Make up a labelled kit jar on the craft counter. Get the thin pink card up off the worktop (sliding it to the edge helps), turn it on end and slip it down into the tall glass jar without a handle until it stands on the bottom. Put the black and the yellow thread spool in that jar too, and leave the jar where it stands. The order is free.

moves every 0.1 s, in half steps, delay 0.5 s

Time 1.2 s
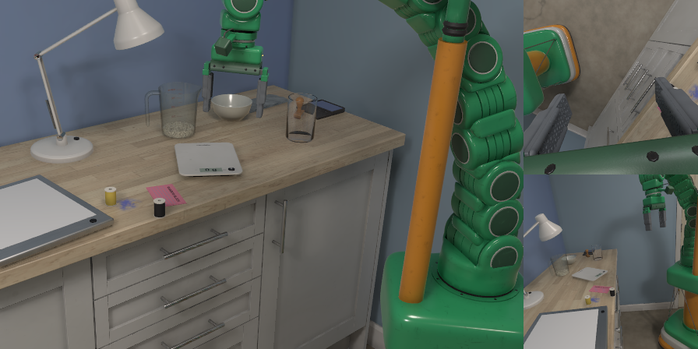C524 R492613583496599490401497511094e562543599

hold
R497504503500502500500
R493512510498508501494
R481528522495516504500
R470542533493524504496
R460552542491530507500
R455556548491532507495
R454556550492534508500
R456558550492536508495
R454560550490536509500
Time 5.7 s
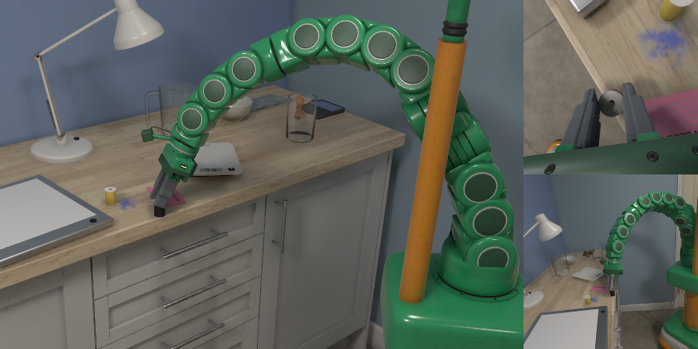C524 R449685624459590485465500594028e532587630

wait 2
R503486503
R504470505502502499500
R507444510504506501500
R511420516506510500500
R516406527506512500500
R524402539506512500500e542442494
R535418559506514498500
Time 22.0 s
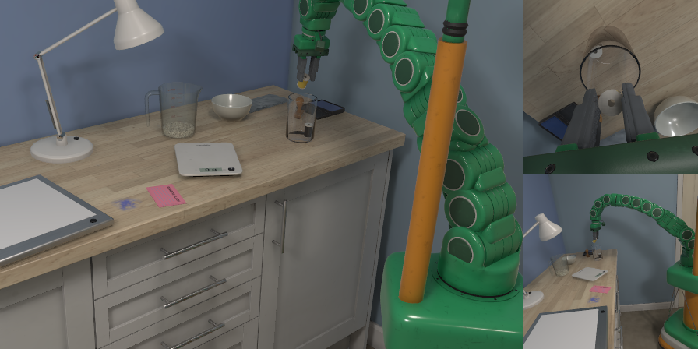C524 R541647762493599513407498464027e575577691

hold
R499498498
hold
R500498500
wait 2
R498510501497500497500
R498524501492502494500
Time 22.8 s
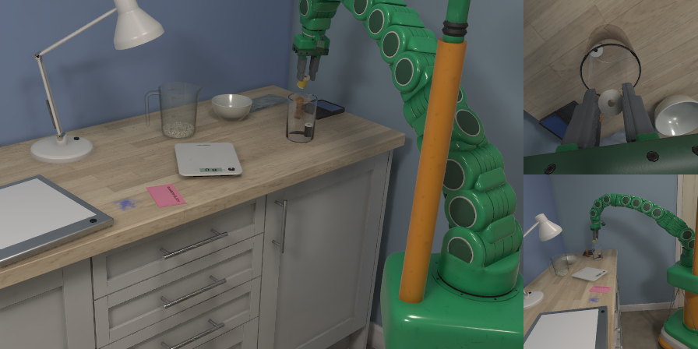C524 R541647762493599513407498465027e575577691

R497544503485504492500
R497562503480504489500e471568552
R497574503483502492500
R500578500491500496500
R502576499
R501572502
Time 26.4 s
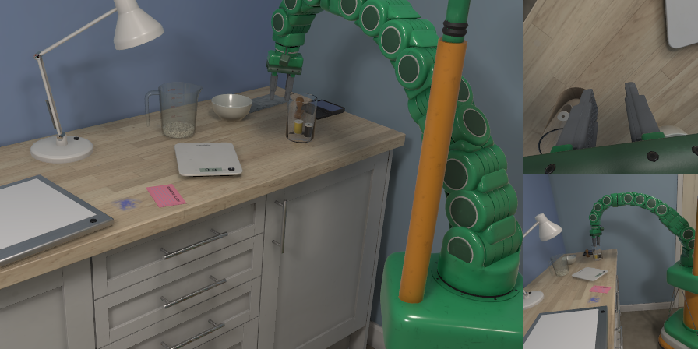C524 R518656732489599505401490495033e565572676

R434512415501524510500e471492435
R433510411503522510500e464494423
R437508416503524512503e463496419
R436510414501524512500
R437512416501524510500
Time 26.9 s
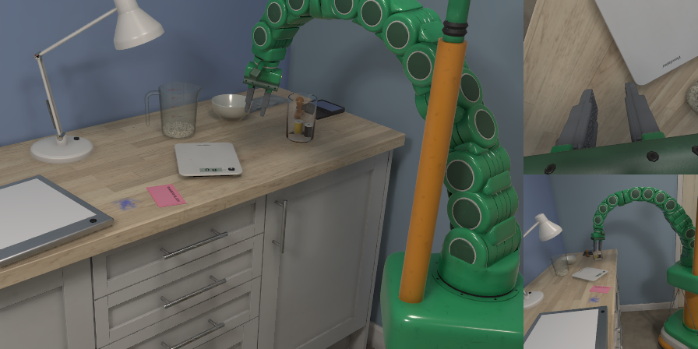C524 R502658712483598510403481514033e559568661

R437512416503522510500
R437514416503522510500
R439516416501524510500
R436518412501524512500
R437522416503524512500
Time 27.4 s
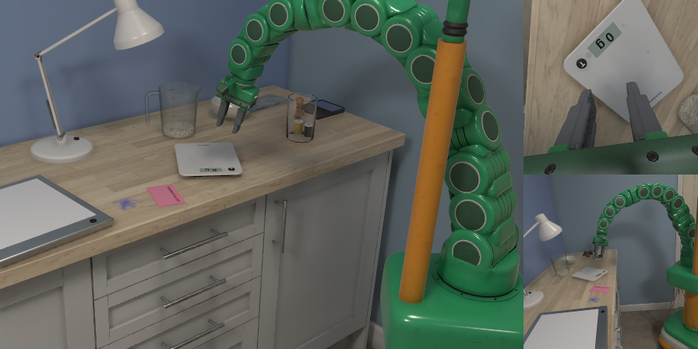C524 R485662688477596516410472535036e550567641

R439526417503522510500
R443532423501522510500
R450538433501520510500
R462534448502516508500
R476522465502510506500
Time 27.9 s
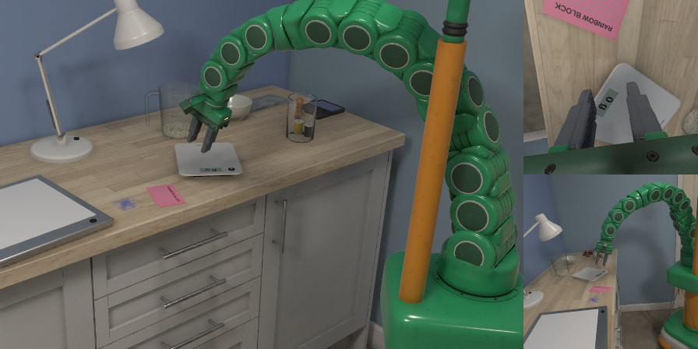C524 R467666665472593524423464553036e538571618

R487510483
hold
R500500500498500501500
hold
R500498500
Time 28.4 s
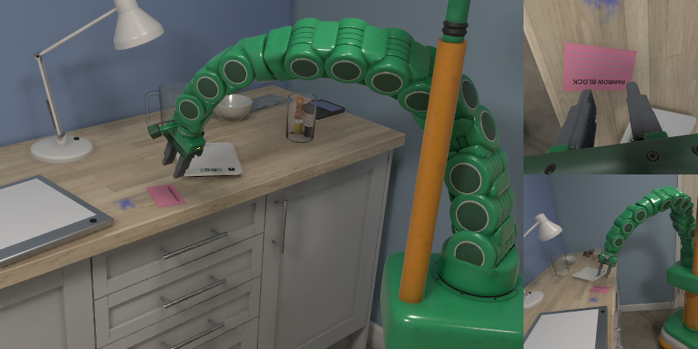C524 R454675647471590532437457565036e528584597

hold
R499500502
R494508510
R486518518
R478530531
R472540541502502499500
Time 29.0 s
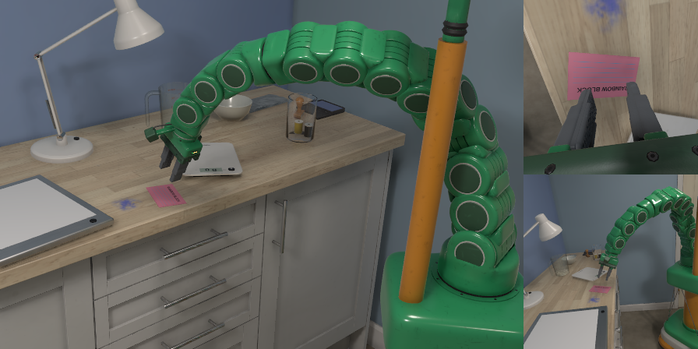C524 R453675646470590531438457565036e528584597

R471546546
R472544539
R483536528
R494530510501498502500
R506520492501492502500
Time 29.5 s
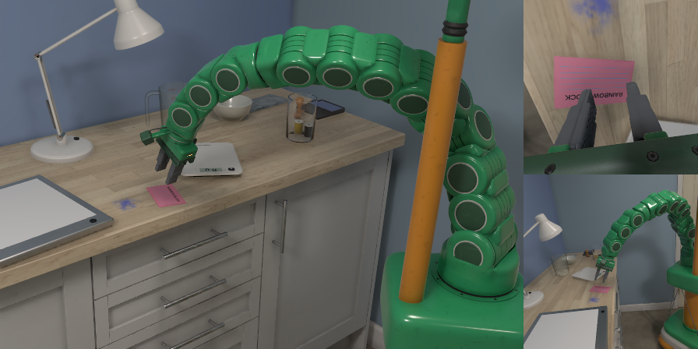C524 R450680651470590531438457566036e525587601

R514510477500484500500
R523508464500476500500
R527506457499472498500
R529506456499472498500
R527506457499472498500
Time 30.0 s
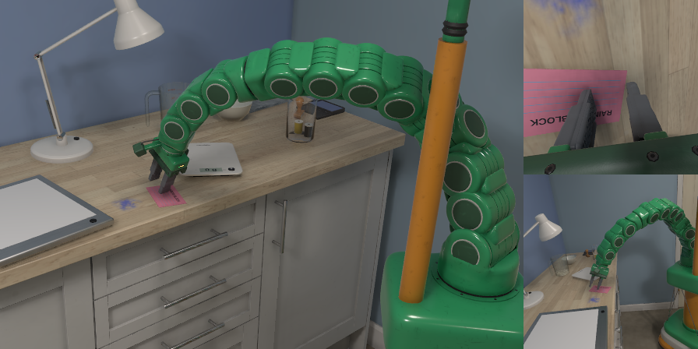C524 R445690657470590531437456564036e519596610

R523506462499476498500
R517508470499482498500
R512508484
hold
R501506498
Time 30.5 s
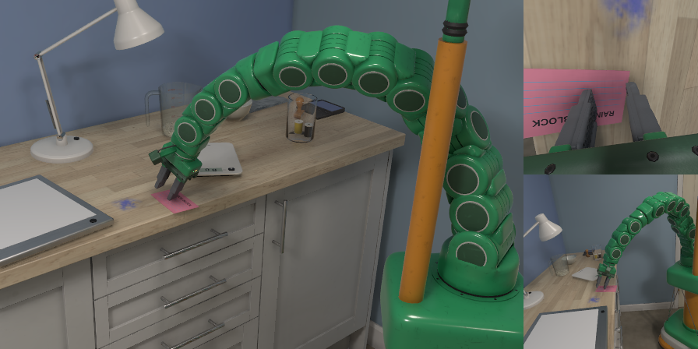C524 R451690649463590524425456549035e523590605

hold
R499504498
R499494498
R503482495499500504503
R512472484503502518500
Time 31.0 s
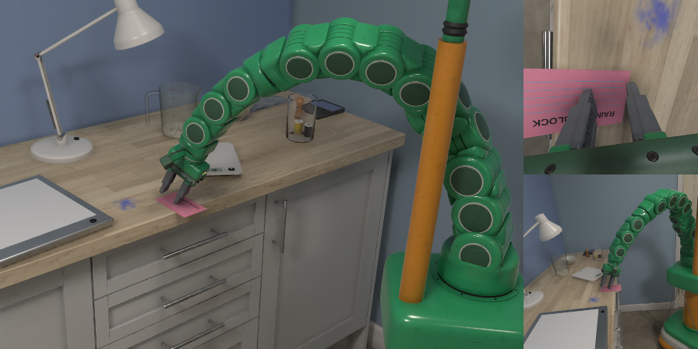C524 R454690644461590520420456541035e527586605

R523468473506504527500
R532472466505506532500
R532482466505506534500
R532490466505508534500
R534498465505508534503e545508504
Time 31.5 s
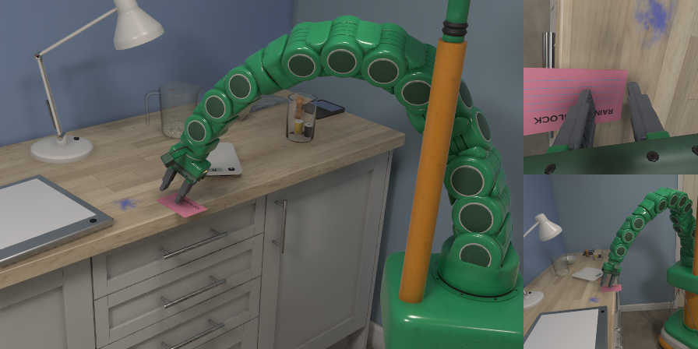C524 R455688643459589520421455541038e528585605

R534510465505506534500e532524512
R532514466507506531500e523532516
R525512472505506526500e514532513
R518506482503504518500e507524509
R510504491
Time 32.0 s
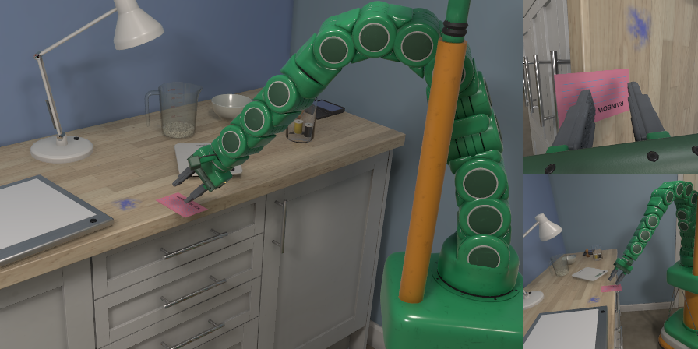C524 R463683634436572527441431543039e543579603

R501498498501500504500
hold
hold
R500510500
R499524502499500498495
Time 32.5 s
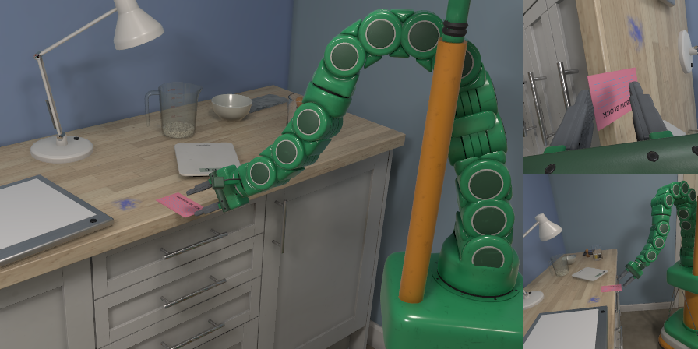C524 R471686627423554533460418542041e548586606

R493530510
R486530518500498500495
R481526522
R481514522500500500485
R487490514
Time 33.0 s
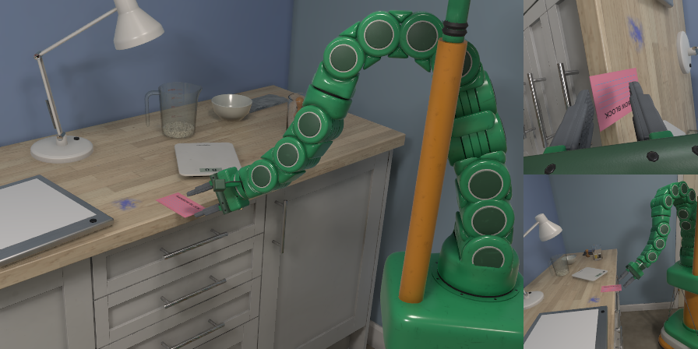C524 R470688627423554533461418542036e547588607

R495468505500500500490
R495458505
R492458508500500500495e515468487
R489454512e513468488
R487450514e514466492
